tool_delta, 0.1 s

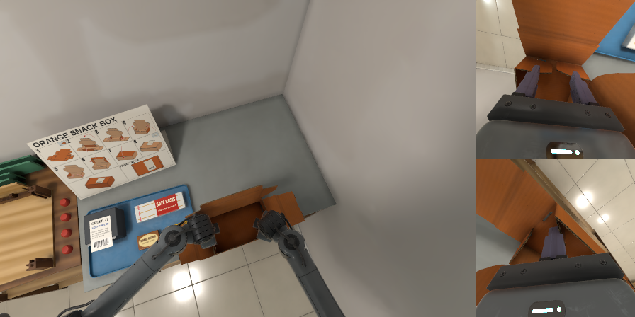R 98 924 89, -2 100 6, -30 5 -95, 0. L -108 899 62, 0 100 0, -32 0 95, 60. Base. Head 12 68. Camera 977, 0 93 38, 100 0 0

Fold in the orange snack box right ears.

R499518500495503483501 L501498509501500500501 B500500500 E499500
